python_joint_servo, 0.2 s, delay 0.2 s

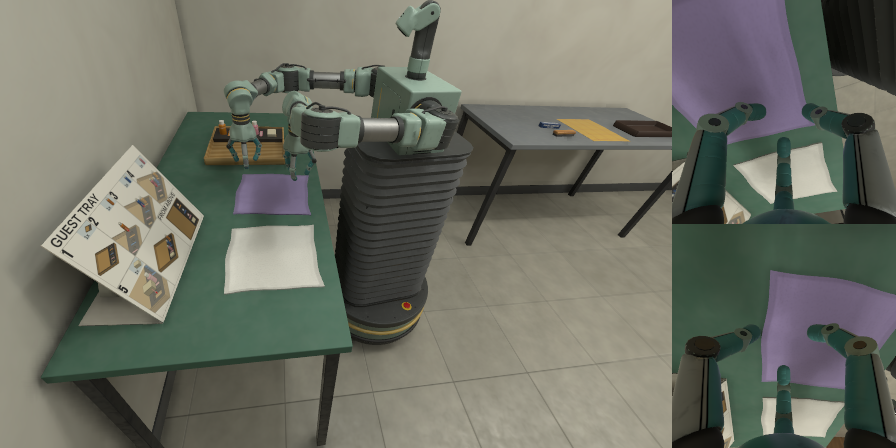R joints 87 23 -87 76 -130 111 47, 587 -135 112, 0 0 -100, -86 52 0, 62, tips 0 -39 147, 33 19 147, -34 19 147. L joints 97 13 -99 109 -116 97 -112, 413 -7 119, 0 0 -100, -100 -4 0, 47, tips 0 32 147, 27 -16 147, -27 -16 147. Torso joints 339. Base. Camera 591 984 715, -25 -73 -64, -96 27 7
right.servo_j([1.520, 0.409, -1.517, 1.319, -2.260, 1.943, 0.820])
right.gripper.move(0.062)
right.move_thumb(0.000, -0.039, 0.147)
right.move_index(0.033, 0.019, 0.147)
right.move_middle(-0.034, 0.019, 0.147)
left.servo_j([1.687, 0.227, -1.732, 1.895, -2.020, 1.686, -1.956])
left.gripper.move(0.047)
left.move_thumb(0.000, 0.032, 0.147)
left.move_index(0.027, -0.016, 0.147)
left.move_middle(-0.027, -0.016, 0.147)
torso.move(0.339)
base.move(0.000, 0.000, 0.000)

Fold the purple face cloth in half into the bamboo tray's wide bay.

right.servo_j([1.532, 0.240, -1.562, 1.130, -2.210, 1.881, 0.521])
right.move_index(0.033, 0.019, 0.146)
left.servo_j([1.678, 0.163, -1.760, 1.901, -2.021, 1.646, -2.087])
left.move_middle(-0.027, -0.015, 0.147)
